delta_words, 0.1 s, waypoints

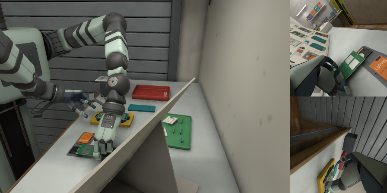R -208 335 615, 76 64 -11, 14 0 99, 40, tips 12 3 104, 13 75 105, 5 36 63, -8 34 56. L -119 368 421, -8 100 1, 14 0 99, 24, tips 13 -14 91, 13 -64 91, 5 -37 54, -8 -36 48. Base. Camera 376, 0 41 91, 100 -1 0

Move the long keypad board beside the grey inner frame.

R right 0 ccw 1 close 1t500500500i500500500m500500500r500500500 L left 1 down 8 tipleft 3 close 15t500496499i500504499m500500500r500501501 B500500500
